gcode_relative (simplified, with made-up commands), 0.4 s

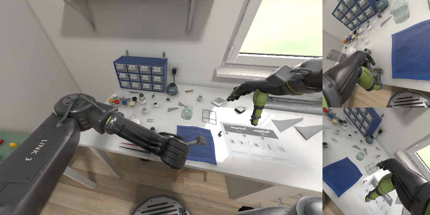R 328 -328 249, 0 0 -100, 100 0 0, 96, tips 15 -12 123, 21 106 124, 4 106 125, -13 107 122, -28 104 102. L 331 -67 28, 0 0 -100, -99 -17 0, 22, tips 17 -21 106, 17 -73 108, 6 -44 74, -10 -40 66, -21 -39 59. Base. Camera 103 -15 503, 73 -11 -68, -15 -99 0

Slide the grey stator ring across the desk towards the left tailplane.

T2 G91 G1 X-1.0 Y-0.4 Z-17.0 A-0.4 B0.2 C-0.4 S22.4
